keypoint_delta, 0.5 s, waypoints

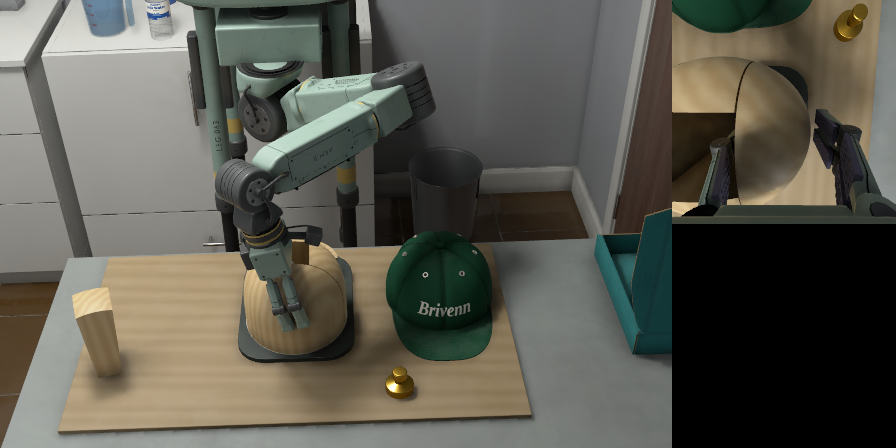R -106 997 1110, 24 97 0, 2 0 -100, 76. Base. Camera 1898, -2 60 80, 100 4 0

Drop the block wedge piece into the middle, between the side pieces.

R450349509478515471481492473
